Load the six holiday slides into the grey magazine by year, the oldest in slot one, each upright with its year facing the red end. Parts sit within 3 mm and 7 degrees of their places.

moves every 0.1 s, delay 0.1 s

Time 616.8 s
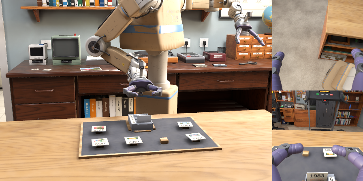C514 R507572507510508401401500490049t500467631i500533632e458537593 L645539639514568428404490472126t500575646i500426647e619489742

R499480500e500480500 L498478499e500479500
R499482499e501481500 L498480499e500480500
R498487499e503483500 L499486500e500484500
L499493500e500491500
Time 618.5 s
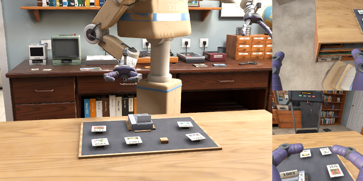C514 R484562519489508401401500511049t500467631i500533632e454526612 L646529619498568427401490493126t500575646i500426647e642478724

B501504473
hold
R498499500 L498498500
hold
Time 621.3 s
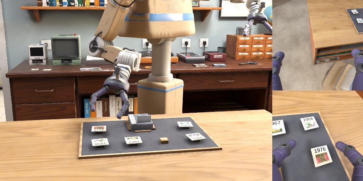C514 R473586499470566431405479522075t500451646i500543647e461542591 L645529610492568427400490501126t500575646i500426647e650478716

R493510488531499497500t500499500i500492499
R491506493532497494500t500501500i500499500
R490503499532495490500t500504500
R490499504532493487500
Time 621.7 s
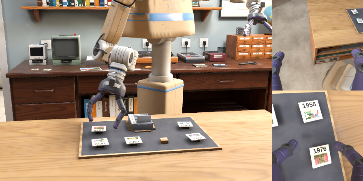C514 R471591494474590465403476510068t500453646i500538646e469545576 L645529609492568427400490501126t500575646i500426647e650478716

R490497506528493486500t500501500i500499500
R491498507521493487500t500502500i500501500
R493501506513495490500
R496500504506498495500
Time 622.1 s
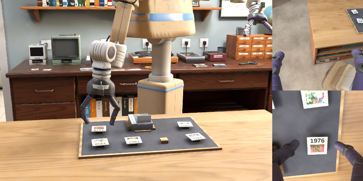C514 R468592496495600501400495494067t500457646i500540647e478544560 L645529609492568427400490501126t500575646i500426647e650478716

R499499502502500499500
hold
R500499501500500500500
hold
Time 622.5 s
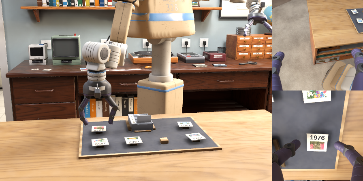C514 R467592497499600507400500492066t500458646i500541647e478543558 L645529609492568427400490501126t500575646i500426647e650478716

R499501500t500502500i500497500
R499507500t500506499i500491499
R500512500t500501500i500498500
R500513501499500500500t500501500
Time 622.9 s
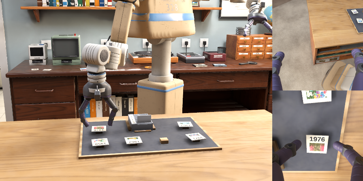C514 R467595497500600507400500492058t500462646i500536646e479543557 L645529609492568427400490501126t500575646i500426647e650478716

R500510501t500501500i500501500
R500506501
R499502500t500501500
R499500501
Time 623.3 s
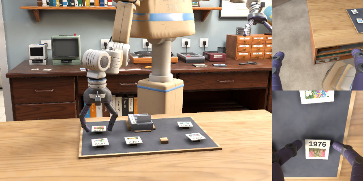C514 R467599497500600507400500492058t500462646i500537647e481543558 L645529609492568427400490501126t500575646i500426647e650478716

hold
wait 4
R500498502
hold
hold
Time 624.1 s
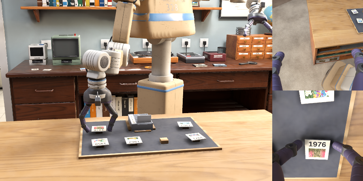C514 R467599497499600506400500492058t500462646i500537646e481543558 L645529609492568427400490501126t500575646i500426647e650478716

hold
R499500500
R499502500501500500500t500505500i500495500
R499501500
Rt500505500i500495500
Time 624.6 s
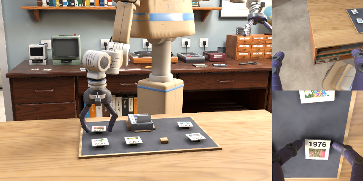C514 R467600497500600507400500492057t500463646i500536646e481543558 L645529609492568427400490501126t500575646i500426647e650478716

Rt500505500i500495500
Rt500502500i500499500
Rt500503499i500495499
Rt500504499i500492499
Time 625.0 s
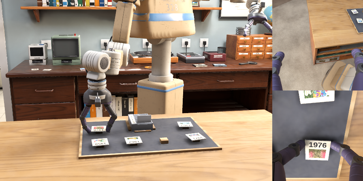C514 R467600497499600507400500492048t500468646i500532647e481543557 L645529609492568427400490501126t500575646i500426647e650478716

Rt500505499i500491498
hold
Rt500506499
Ri500493499
